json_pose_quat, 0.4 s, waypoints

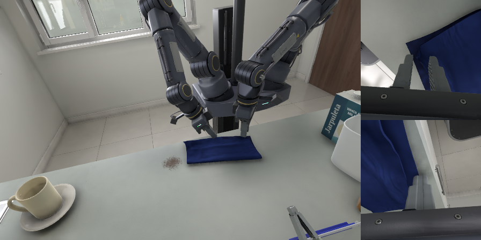R 349 -268 17, 11 49 -86, -98 21 0, 0. L 397 -163 42, 0 0 -100, 76 -66 0, 23. Camera 903 -454 497, -82 10 -56, 20 97 -12
{"right": {"position": [0.349, -0.268, 0.017], "rotation": [0.204, -0.608, 0.750, 0.163], "gripper": 0.000}, "left": {"position": [0.397, -0.163, 0.042], "rotation": [0.002, -0.910, -0.415, 0.001], "gripper": 0.023}}

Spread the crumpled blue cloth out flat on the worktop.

{"right": {"position": [0.349, -0.268, 0.015], "rotation": [0.203, -0.607, 0.751, 0.162]}, "left": {"position": [0.399, -0.162, 0.019]}}
